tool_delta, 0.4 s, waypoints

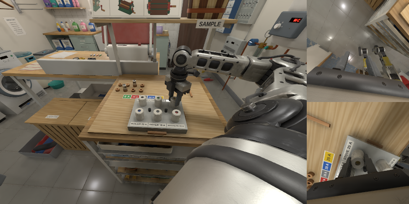R 101 327 380, 0 100 0, 53 0 -84, 36. L -354 262 40, 0 100 0, 93 0 37, 50. Base. Head -40 41. Camera 405, 0 66 75, 100 0 0

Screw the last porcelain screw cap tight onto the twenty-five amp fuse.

R500501500500500501514 L500500500 B500500500
